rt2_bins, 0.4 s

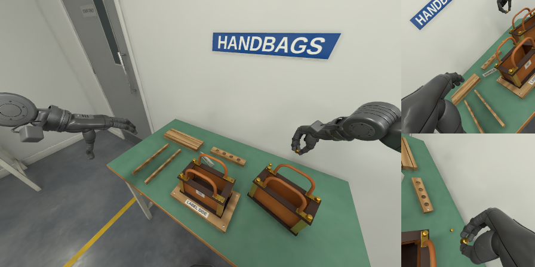R 479 -354 1046, 1 -1 -100, 100 8 1, 8, tips 14 34 124, 24 57 126, 6 58 126, -10 42 57, -22 41 52. L 418 308 1102, 12 -13 -98, -70 70 -17, 96, tips 16 25 115, 21 -120 115, 4 -120 117, -13 -121 113, -28 -116 93. Base. Camera 95 4 1408, 79 4 -61, 4 -100 0

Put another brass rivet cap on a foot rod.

0 92 196 120 128 127 108 255 128 128 128 128 128 128 128 128 128 128 128 128 128 128 128 128 128 128 128 128 128 0 128 128 128 128 128 128 128 128 128 128 128 128 128 128 128 128 128 128
